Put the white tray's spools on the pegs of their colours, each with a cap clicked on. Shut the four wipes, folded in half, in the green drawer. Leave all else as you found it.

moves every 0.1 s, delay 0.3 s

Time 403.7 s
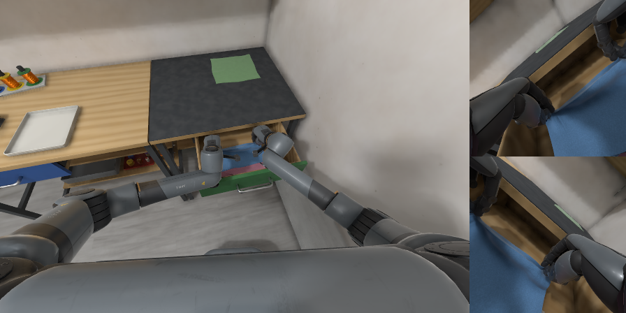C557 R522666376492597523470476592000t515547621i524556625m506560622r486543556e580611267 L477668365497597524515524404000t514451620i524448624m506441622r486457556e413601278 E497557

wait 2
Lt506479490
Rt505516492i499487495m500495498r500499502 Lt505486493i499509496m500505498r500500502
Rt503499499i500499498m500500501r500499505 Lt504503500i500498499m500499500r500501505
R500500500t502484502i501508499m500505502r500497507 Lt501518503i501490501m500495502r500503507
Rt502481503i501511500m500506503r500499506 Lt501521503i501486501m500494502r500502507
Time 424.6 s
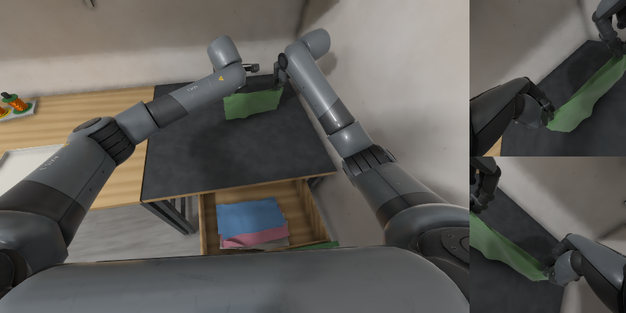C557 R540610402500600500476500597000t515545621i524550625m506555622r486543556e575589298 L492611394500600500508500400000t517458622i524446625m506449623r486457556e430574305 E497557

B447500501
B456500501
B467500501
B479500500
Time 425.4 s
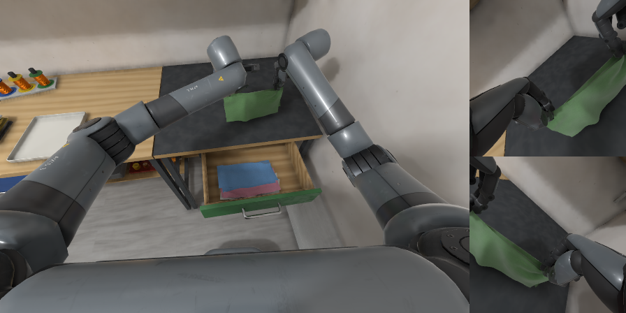C557 R540609402500600500476500597000t515545621i524550625m506555622r486543556e576589299 L492610394500600500508500400000t517458622i524446625m506449623r486457556e430574306 E497557

R499498492501500500500 L499498492501500500500
R498497484502500500500 L497497484502500500500
R496498478503500500500 L495499478503500500500
R494500474503500501500 L494501474503500500500
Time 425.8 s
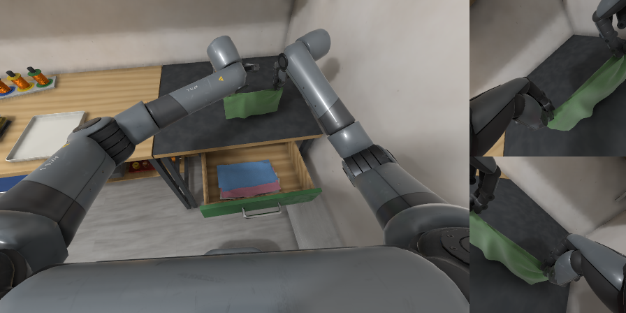C557 R540610401500600499476501597000t515545621i524550625m506555622r486543556e576589297 L492611394500600499508499400000t517458622i524446625m506449623r486457556e430574304 E497557

R494501471503500501500 L494501471503500500500
R494499470503500501500 L494499469503501500500
R494499469503500501500 L494499469503501501500
R494499469502500500500 L493499470503500501500e481506488
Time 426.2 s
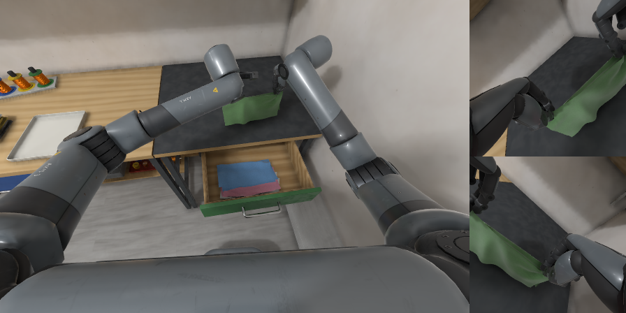C557 R538610393499600504476496597000t515545621i524550625m506555622r486543556e579595291 L491611385500600504508504400000t517458622i524446625m506449623r486457556e423578302 E497557

R494500470502500500500 L494500470502500500500e482505488
R494500471503500501500 L494500470502500500500e483506487
R494501470503500501500 L494501470503500501500
R494502470503500501500 L494503470504500501500
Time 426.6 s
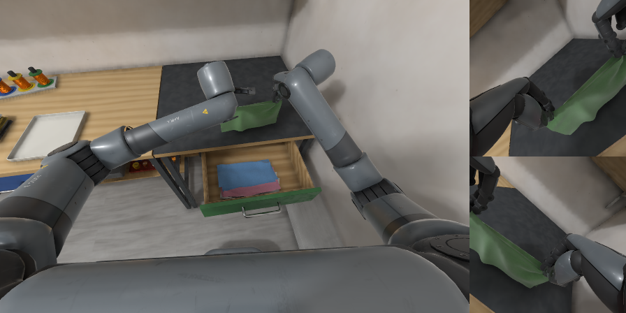C557 R536609381498600508476491597000t515545621i524550625m506555622r486543556e582602282 L488610373500600509507509401000t517458622i524446625m506449623r486457556e414582296 E497557

R495507471503500500500 L495507471
R496512473502500500500 L496512473502500500500
R498519478502500501500 L497518479502500500500
R499524484 L499524484502500500500
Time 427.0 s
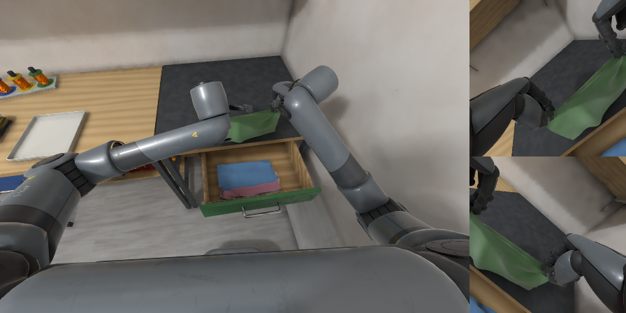C557 R533609368496599514477486596000t515545621i524550625m506555622r486543556e585607271 L486611360499599514507514401000t517458622i524446625m506449623r486457556e407585290 E497557

R500528491502500500500 L500527491502500500500e496507490
R500529497 L500529497502500500500
R500529500501500500500 L500528500
R500525500501500501500 L500525501501500500500
